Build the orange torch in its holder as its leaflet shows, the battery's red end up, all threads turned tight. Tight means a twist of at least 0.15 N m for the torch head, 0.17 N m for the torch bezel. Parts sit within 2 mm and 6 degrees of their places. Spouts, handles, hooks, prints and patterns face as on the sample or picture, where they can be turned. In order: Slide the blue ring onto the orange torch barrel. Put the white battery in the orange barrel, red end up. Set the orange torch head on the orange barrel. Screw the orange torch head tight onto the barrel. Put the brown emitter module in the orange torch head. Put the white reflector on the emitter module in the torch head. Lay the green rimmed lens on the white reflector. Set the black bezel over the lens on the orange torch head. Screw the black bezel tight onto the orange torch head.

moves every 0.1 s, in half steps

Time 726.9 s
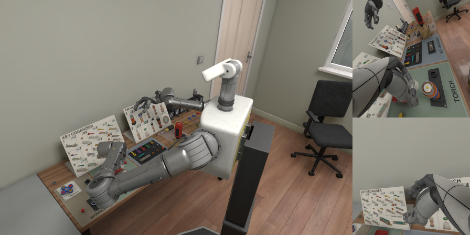C532 R446710600441564450436500576052t513517634i526585635m507585635r489543571e580699601 L432754512500600499477499403014t516470621i518430624m507451567r489454560e441687406

L536482462499468498500t500493498
L527502469500478500500t500493498
L517512479502488499500t499493499i501508497
L510510490t499493499
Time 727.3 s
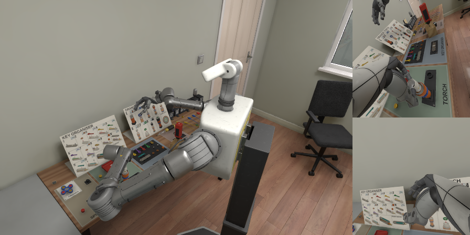C532 R446710600441564451436500577052t513517634i526585635m507585635r489543571e580699601 L437754506501600499491499400014t516470622i518430624m507451567r489454560e445691396

L505504496500498500500t499493499
Lt499493498
Lt499493498
Lt499493498
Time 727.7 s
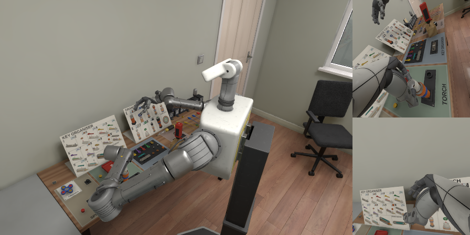C532 R446710600441564451436500577052t513517634i526585635m507585635r489543571e580699601 L437754506500600499491499400014t516471622i518430623m507451567r489454560e446691396

Lt499493498
Lt499493498
Lt499493498
Lt499493498
L502502499t499493498
L502508499502500499500t499493498
L502510499t499493498
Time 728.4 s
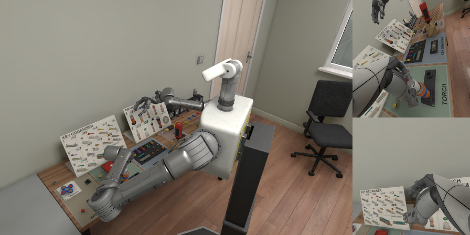C532 R446710600441564451436500577052t513517634i526585635m507585635r489543571e580699601 L437755506501600499491499400014t516471621i518430624m507451567r489454560e446692396

L500508497503500498500t499493498
L500508497t499493499
L500508497t499493499
L502508499t499493498
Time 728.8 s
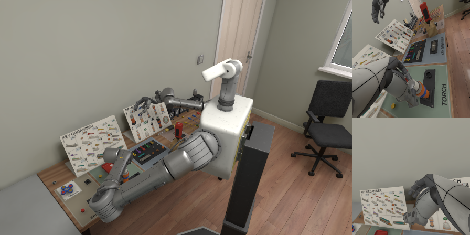C532 R446710600441564451436500577052t513517634i526585635m507585635r489543571e580699601 L437757506502600500491500400014t516471622i518430623m507451567r489454560e446693396

L502508499t499493498
L502506499t499493498
L500506497t499493498
Lt499493499
